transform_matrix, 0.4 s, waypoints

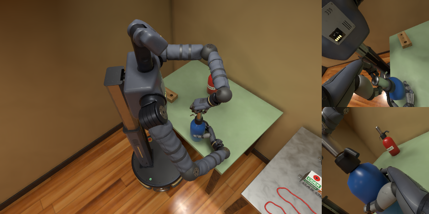R 317 -71 860, -87 47 -18, 46 88 8, 94, tips 16 -5 124, 21 108 123, 4 100 126, -12 99 122, -27 97 106. L 316 -70 1061, 0 0 -100, 92 -40 0, 30, tips 16 -24 124, 24 -69 125, 6 -69 125, -10 -42 56, -22 -42 51. Base. Camera 140 -681 1933, -4 61 -79, 99 -5 -9
right matrix: -0.192 0.462 -0.866 0.317 0.012 0.883 0.468 -0.071 0.981 0.079 -0.176 0.860; gripper: 0.094; thumb: 0.016 -0.005 0.124; index: 0.021 0.108 0.123; middle: 0.004 0.100 0.126; ring: -0.012 0.099 0.122; little: -0.027 0.097 0.106
left matrix: 0.403 0.915 0.000 0.316 0.915 -0.403 -0.003 -0.070 -0.003 0.002 -1.000 1.061; gripper: 0.030; thumb: 0.016 -0.024 0.124; index: 0.024 -0.069 0.125; middle: 0.006 -0.069 0.125; ring: -0.010 -0.042 0.056; little: -0.022 -0.042 0.051
base: 0.000 0.000 0.000

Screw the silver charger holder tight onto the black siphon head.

right matrix: -0.193 0.462 -0.866 0.316 0.014 0.884 0.468 -0.070 0.981 0.078 -0.177 0.860; gripper: 0.079; thumb: 0.015 0.022 0.125; index: 0.021 0.099 0.126; middle: 0.004 0.087 0.127; ring: -0.012 0.092 0.123; little: -0.028 0.098 0.106
left matrix: -0.475 0.880 0.000 0.316 0.880 0.475 -0.004 -0.070 -0.003 -0.002 -1.000 1.061; gripper: 0.040; thumb: 0.016 -0.018 0.124; index: 0.024 -0.074 0.125; middle: 0.006 -0.074 0.125; ring: -0.010 -0.040 0.062; little: -0.021 -0.040 0.055
